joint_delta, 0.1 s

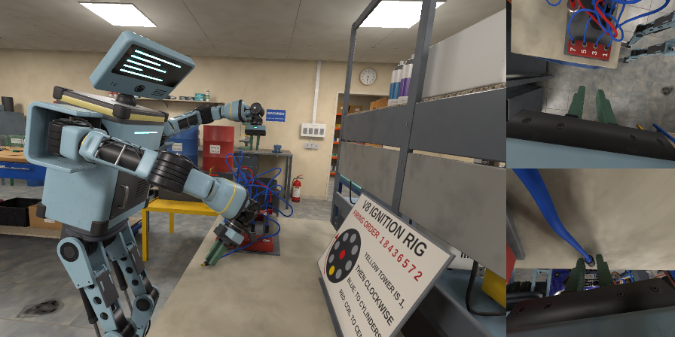R joints 93 14 -114 64 102 -99 14, 436 -184 18, -49 -37 -79, 59 -81 0, 21. L joints 140 52 -123 71 -54 91 100, 517 401 351, -1 -26 -96, -100 7 -1, 21. Torso joints 494. Base. Camera 610 -932 455, -7 98 -16, 100 8 5

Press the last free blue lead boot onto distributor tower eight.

R500500500500499501500500 B500500500
